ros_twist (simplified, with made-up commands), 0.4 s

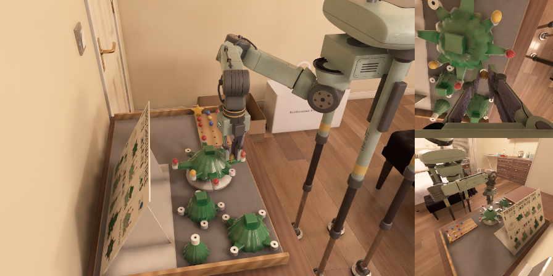R 599 158 138, 0 0 -100, -98 -20 0, 17. Base. Camera 798 900 756, -13 -80 -59, -99 16 0

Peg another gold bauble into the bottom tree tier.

twist: {linear: {x: -0.007, y: 0.033, z: -0.012}, angular: {x: 0.00, y: 0.01, z: 0.10}}
gripper: {position: 0.012}
cmd_vel: {linear: {x: 0.000, y: 0.000}, angular: {z: 0.000}}
